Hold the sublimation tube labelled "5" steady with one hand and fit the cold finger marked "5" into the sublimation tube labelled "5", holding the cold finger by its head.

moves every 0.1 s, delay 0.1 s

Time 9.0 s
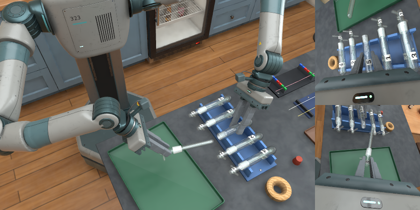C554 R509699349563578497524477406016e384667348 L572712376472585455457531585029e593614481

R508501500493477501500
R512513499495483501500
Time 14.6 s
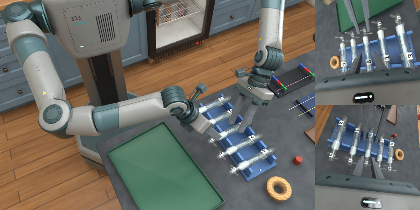C554 R551703368558581505547471417026e428662359 L572707377472585455457531585042e593612484

R466454522500500500540 L493459529
R462465523500500500540 L494465536
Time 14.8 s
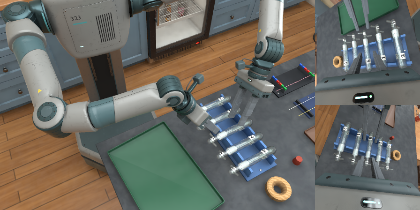C554 R546693371558581504547471417040e424656356 L571699382472584454457531585042e592609492

R464477521500500500530 L495471540501500500528
R475487515 L497479539
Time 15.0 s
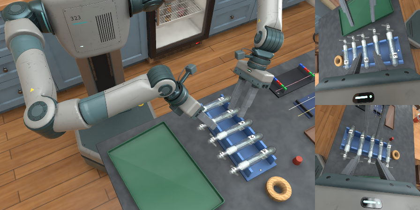C554 R542689374558581504547470417066e422655355 L570695386472584454457532584042e592609496

L498486534
L498492523
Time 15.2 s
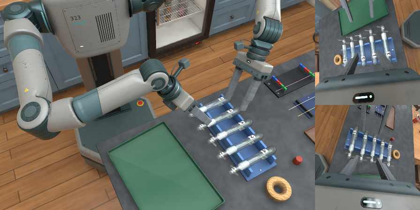C554 R538687376559581504547470417070e419654354 L570691392472585454457531584070e592610503

R497499501
hold
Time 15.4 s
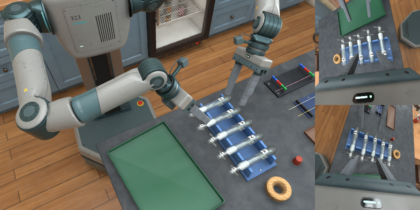C554 R537687377558581504547470417070e418653353 L570690396472585455457531585070e592612510

hold
hold
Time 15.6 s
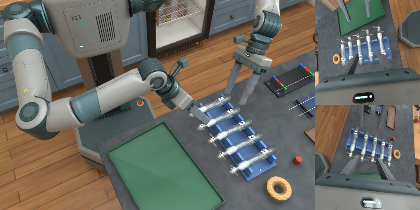C554 R537687377558581504547471417070e418653353 L570690396472585455457531585070e592612510

hold
hold
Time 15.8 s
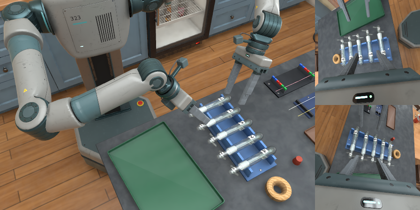C554 R537687377558581504547471417070e418653353 L570690397472585455457531585070e592612510

hold
hold
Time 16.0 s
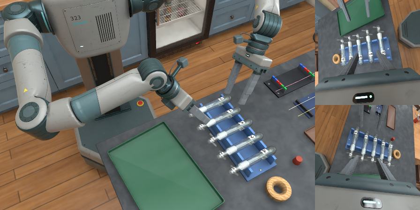C554 R537687377558581504547471417070e418653353 L570690397472585455457531585070e592612510

hold
hold
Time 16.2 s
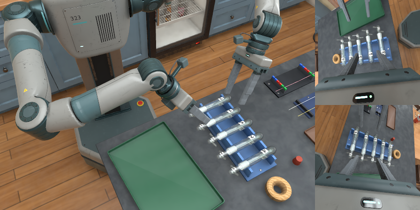C554 R537687377558581504547471417070e418653353 L570690397472585455457531585070e592612510

hold
hold
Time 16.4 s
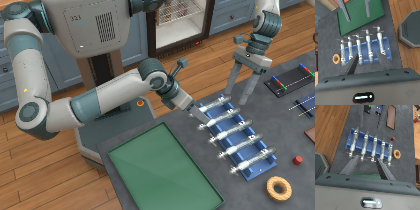C554 R537687377558581504547471417070e418653353 L570690397472585455457531585070e592612510

done
